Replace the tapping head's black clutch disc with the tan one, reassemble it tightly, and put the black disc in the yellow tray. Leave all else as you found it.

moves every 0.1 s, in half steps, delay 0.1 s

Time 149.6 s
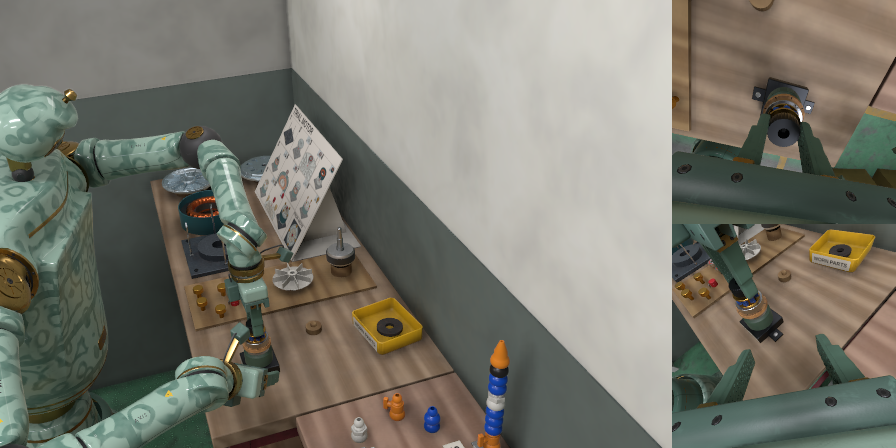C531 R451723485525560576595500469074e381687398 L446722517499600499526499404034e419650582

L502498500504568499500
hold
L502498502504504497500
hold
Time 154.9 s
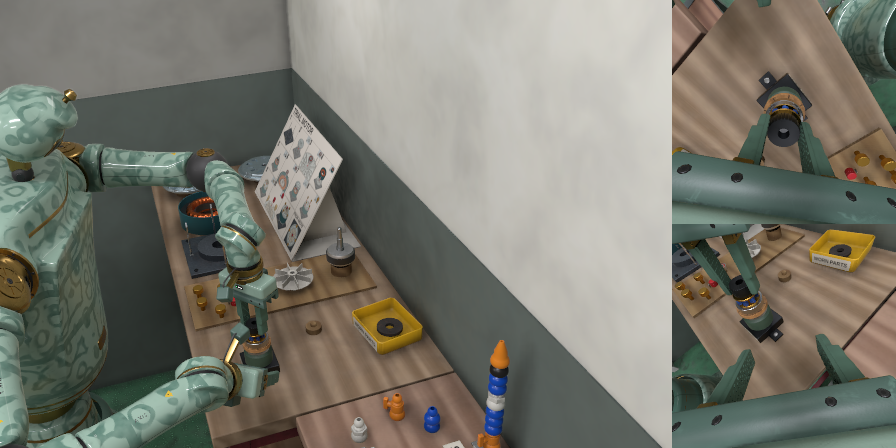C531 R451723485525560576595500469074e381687398 L446722516500600499423501564034e420665584

L503500504504614499500
L504500501504614499500
L504500501504614499500e500484492
L504500501506614499500
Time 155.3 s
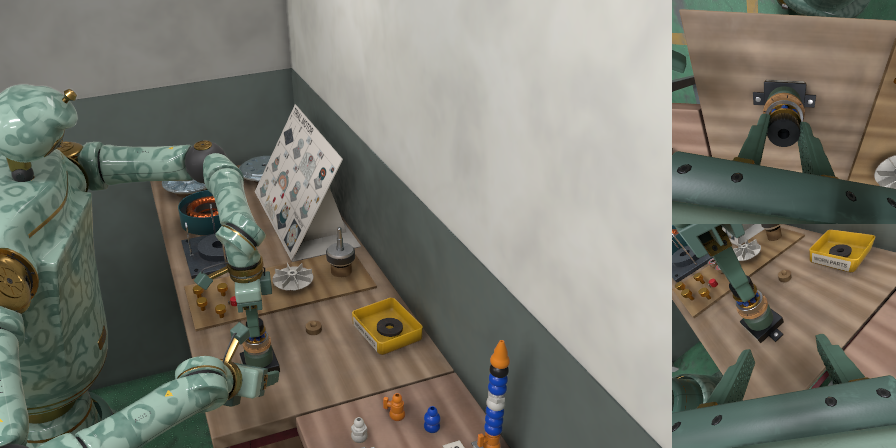C531 R451723485525560576595500469074e381687398 L445722517499600498496502600034e420660584

L504500501506614499500
L504500501504614499500
L504498499504614499500
L504498499506614497500
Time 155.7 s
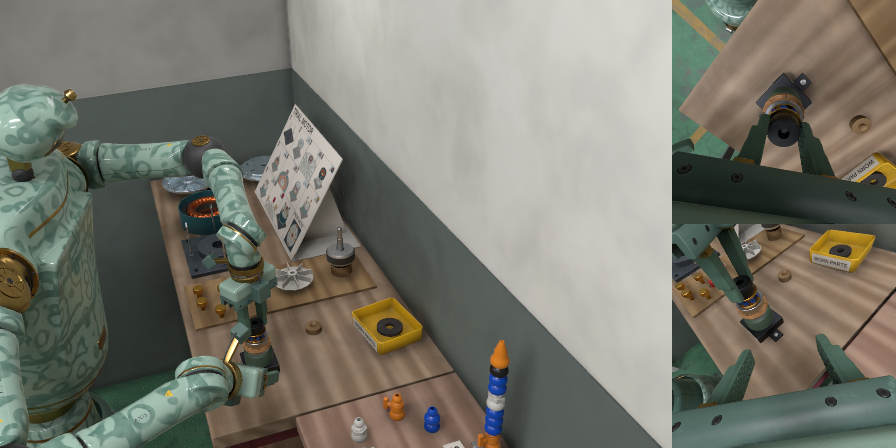C531 R451723485525560576595500469074e381687398 L445722517499600499571502570034e420657584

L504498499504614497500
L504498499504614497500
L504498499504614497500
L504498497504616497500
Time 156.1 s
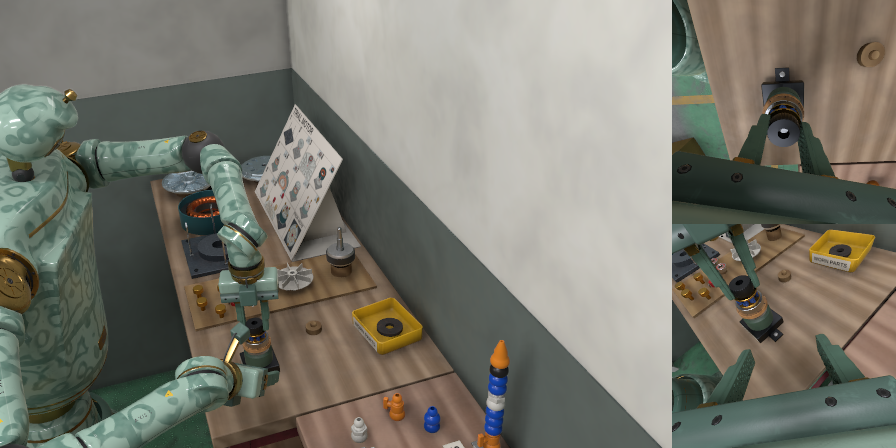C531 R451723485525560576595500469074e381687398 L446723517498600499600501495034e419654583

L502498498504616497500e499490492
L502498498504614497500
L502498500504614497500
L502498500504614499500
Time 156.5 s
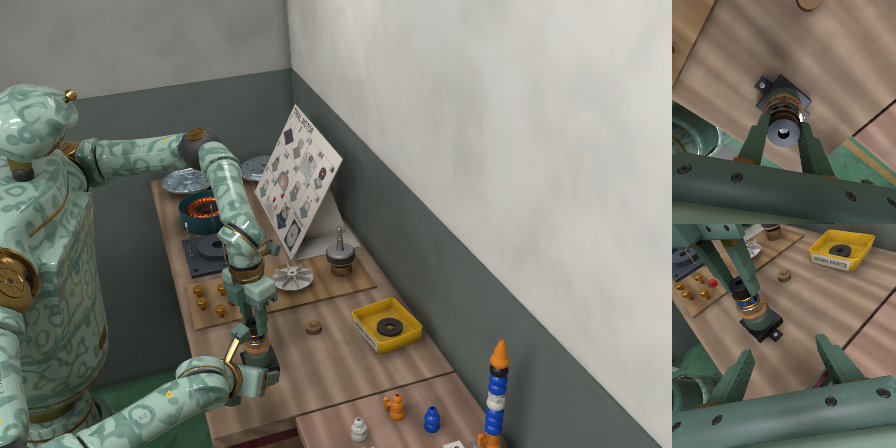C531 R451723485525560576595500469074e381687398 L446723517499600500563500423034e419651582

L500498500504614499500
L500498500504606499500
L500498500504566499500
L500498502504526499500
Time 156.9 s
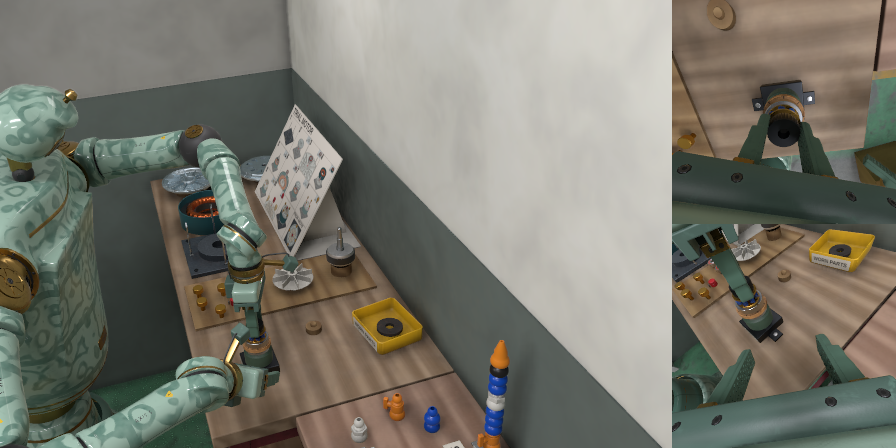C531 R451723485525560576595500469074e381687398 L446723516500600499491499400034e419649582

hold
hold
L500498502504498499516
hold
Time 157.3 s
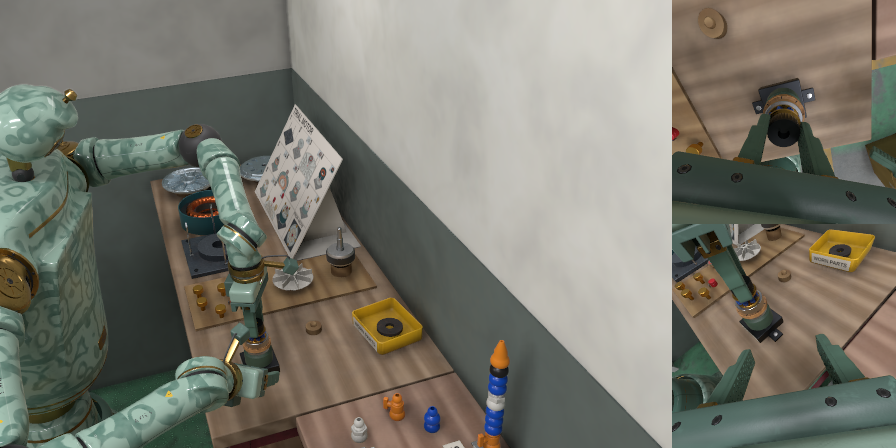C531 R451723485525560576595500469074e381687398 L446723516500600499486499401034e419649582

hold
hold
L498500500500494500500
L498500500500456498500
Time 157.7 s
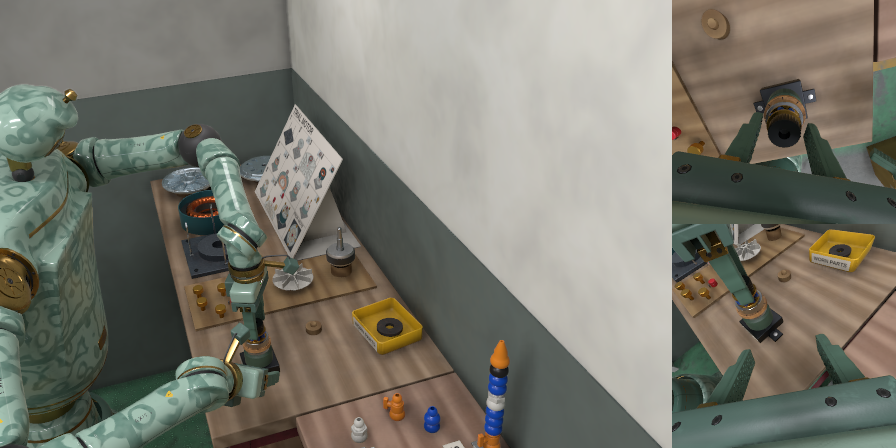C531 R451723485525560576595500469074e381687398 L446723517500600500487500401050e419649581

L498498500500414498500
L498498498498394498500
L498498498498392498500e503516504
L498500500498392500500
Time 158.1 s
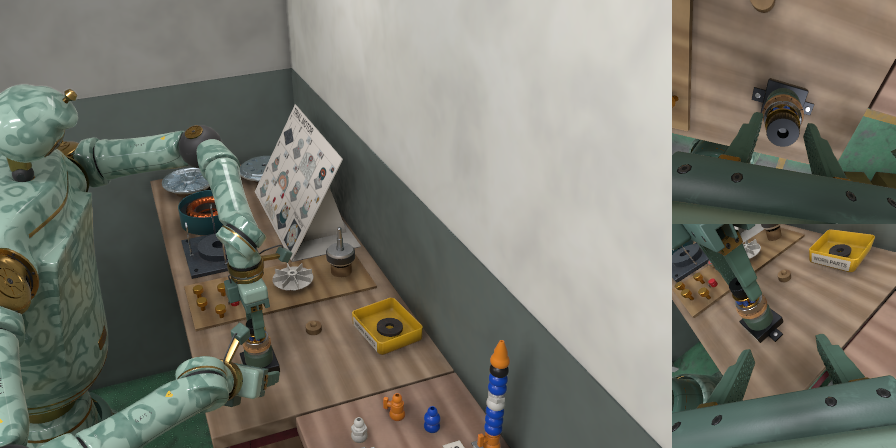C531 R451723485525560576595500469074e381687398 L446723516500600500546500411050e419649581

L500500500498392500500
L500500500498392498500
L498498500498392498500
L498498500498390498500
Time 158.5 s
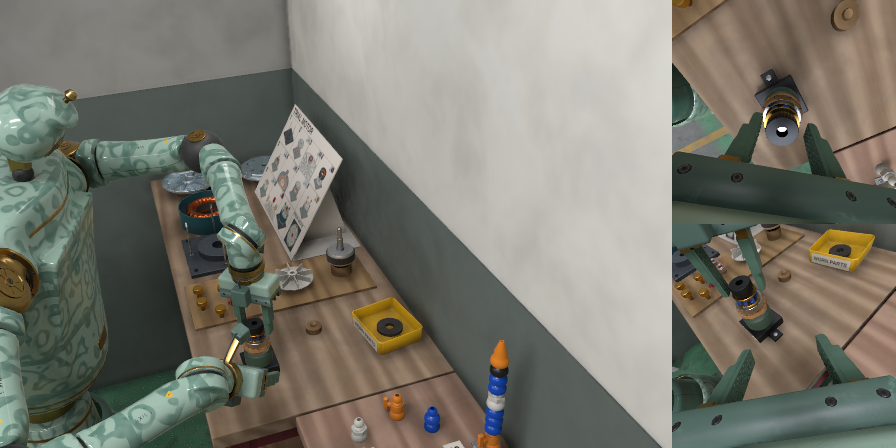C531 R451723485525560576595500469074e381687398 L446723516500600500596500471050e419653582

L498500500498390498500
L498500500498390498500
L498498500498392498500
L500498500500392498500
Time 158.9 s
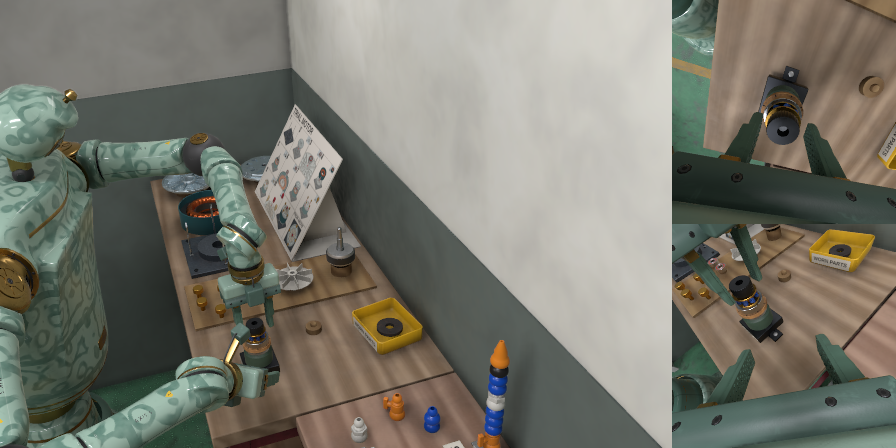C531 R451723485525560576595500469074e381687398 L446722517500600500587500550050e420655583

L500500498500392498500
L498500498498390498500
L498500500498390498500
L498498500498392498500e501524504
